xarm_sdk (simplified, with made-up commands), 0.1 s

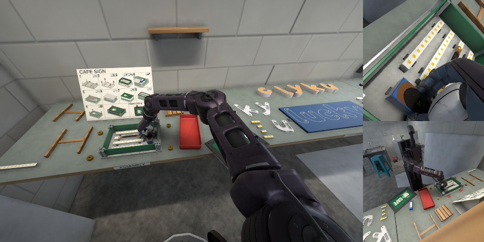R 588 -98 853, -8 -24 -97, 32 91 -25, 23, tips 13 22 104, 20 57 105, 5 57 104, -9 35 47, -18 35 43. Base. Head -28 42. Camera 126 -41 1350, 66 -34 -67, -47 -89 0
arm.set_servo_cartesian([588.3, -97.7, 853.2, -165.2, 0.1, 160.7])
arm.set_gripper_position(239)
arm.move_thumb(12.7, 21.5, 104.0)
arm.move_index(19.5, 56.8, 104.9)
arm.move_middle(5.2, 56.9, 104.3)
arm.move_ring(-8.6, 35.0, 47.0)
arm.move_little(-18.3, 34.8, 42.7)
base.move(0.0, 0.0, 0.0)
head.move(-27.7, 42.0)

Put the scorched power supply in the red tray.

arm.set_servo_cartesian([589.0, -97.8, 857.3, -165.2, 0.1, 160.6])
arm.set_gripper_position(83)
arm.move_thumb(15.5, 48.9, 93.7)
arm.move_index(17.7, 43.5, 100.7)
arm.move_middle(5.0, 45.6, 100.0)
arm.move_ring(-9.0, 35.3, 46.6)
arm.move_little(-18.1, 35.0, 42.4)
